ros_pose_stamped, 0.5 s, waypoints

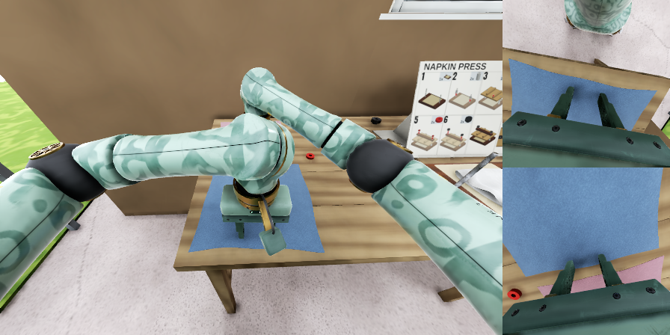R 659 -40 30, 0 0 -100, 7 100 0, 44. L 420 -21 29, -1 0 -100, 6 100 0, 45. Base. Head -3 41. Camera 246 -4 361, 75 -4 -66, -5 -100 0
right_pose: {position: {x: 0.6588, y: -0.0402, z: 0.0304}, orientation: {x: 0.035, y: 0.999, z: -0.002, w: 0.001}}
right_gripper: {position: 0.0444}
left_pose: {position: {x: 0.4197, y: -0.0207, z: 0.0291}, orientation: {x: -0.031, y: -1.000, z: 0.001, w: 0.003}}
left_gripper: {position: 0.0453}
base: {forward: 0.0000, left: 0.0000, turn_left: 0.000}
head: {pan: -0.050, tilt: 0.721}

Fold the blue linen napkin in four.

right_pose: {position: {x: 0.6583, y: -0.0396, z: 0.0155}, orientation: {x: 0.035, y: 0.999, z: 0.002, w: 0.000}}
left_pose: {position: {x: 0.4181, y: -0.0227, z: 0.0136}, orientation: {x: -0.031, y: -0.999, z: -0.004, w: 0.003}}
base: {forward: 0.0000, left: 0.0002, turn_left: 0.000}
